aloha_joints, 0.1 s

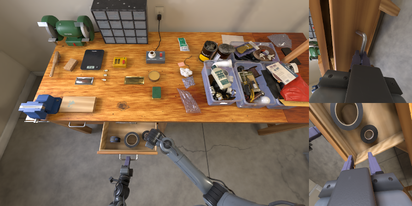R joints -6 1 -34 90 -13 -81 -12, 311 4 142, 1 11 -99, 86 -50 -5, 45. L joints -7 26 -84 63 57 -8 -39, 229 178 34, 81 -12 -58, -57 9 -82, 10. Torso joints 654. Base. Head -8 67. Camera 216 -8 1019, 38 -6 -92, -15 -99 0
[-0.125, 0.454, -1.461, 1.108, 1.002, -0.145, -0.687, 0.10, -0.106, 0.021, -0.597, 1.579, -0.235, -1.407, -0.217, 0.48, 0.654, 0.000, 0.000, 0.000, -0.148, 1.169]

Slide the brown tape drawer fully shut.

[-0.040, 0.442, -1.472, 1.094, 0.942, -0.192, -0.665, 0.00, -0.168, 0.049, -0.563, 1.678, -0.255, -1.428, -0.229, 0.91, 0.653, 0.000, 0.000, 0.000, -0.146, 1.169]
